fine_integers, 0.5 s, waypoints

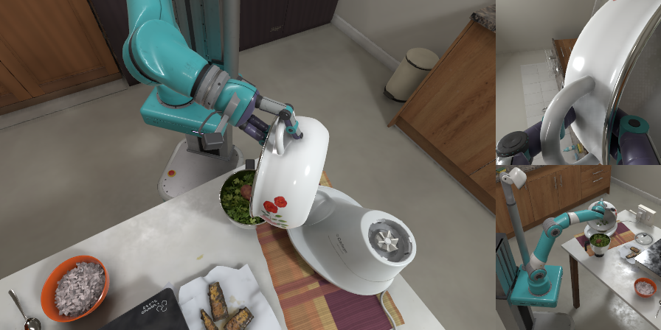R 425 410 396, 10 94 -34, -3 -34 -94, 0, tips 0 -8 120, 10 5 123, -10 4 122. Camera 680 391 705, -51 -9 -85, -25 97 5
42499,40995,39625,-19144,981,-735,0,0,-817,12007,967,473,12298,-967,403,12227

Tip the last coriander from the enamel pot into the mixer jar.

42125,37066,38927,-16921,987,-768,0,0,1034,10957,967,-1518,11201,-967,-1407,11200
